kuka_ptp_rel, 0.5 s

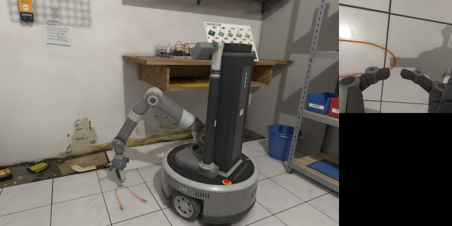R joints -43 48 -11 104 5 33 37, 516 295 53, 4 -1 -100, 92 -38 4, 22, tips 0 -24 158, 30 125 156, 0 21 160, -30 125 157. Torso joints 32. Base. Camera -545 1178 928, 57 -77 -28, -80 -60 3

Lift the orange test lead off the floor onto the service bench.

PTP_REL {A1 1.24, A2 5.66, A3 1.42, A4 -2.17, A5 1.91, A6 -4.23, A7 0.45}
GRIP(21.8)
